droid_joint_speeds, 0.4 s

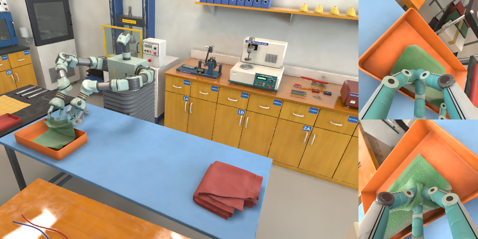R joints 110 16 -126 80 -127 50 54, 735 -86 107, 71 7 -70, -67 -26 -70, 5, tips 0 -8 145, 7 8 146, -12 6 143. L joints 102 21 -101 83 -140 73 36, 722 80 148, 71 -6 -71, 67 -25 70, 0, tips 0 3 146, 3 -7 147, -13 -3 141. Torso joints 248. Base. Camera 1616 1232 940, -79 -36 -50, -45 89 5

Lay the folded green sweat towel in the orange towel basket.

[0.00, 0.00, 0.00, 0.00, 0.00, 0.00, 0.00, 0.75, 0.000, 0.000, 0.000, 0.000, 0.000, 0.000, 0.000, 0.000, 0.000, 0.00, -0.02, 0.00, -0.04, 0.01, -0.01, -0.02, 0.70, 0.000, 0.000, 0.000, 0.000, 0.000, 0.000, 0.000, 0.000, 0.000, 0.000, 0.000, 0.000, 0.000]
